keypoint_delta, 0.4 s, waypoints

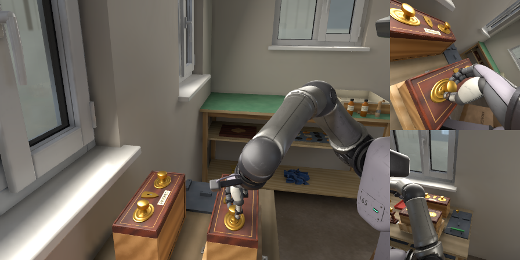R 92 399 576, 0 100 0, -15 0 99, 24, tips 11 20 105, 20 57 105, 5 58 105, -8 36 47. Base. Camera 603, 0 34 94, 100 0 0

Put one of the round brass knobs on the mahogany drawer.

R501500500533501506467501493t501494500i500505500m500505500r500500502 B500500500
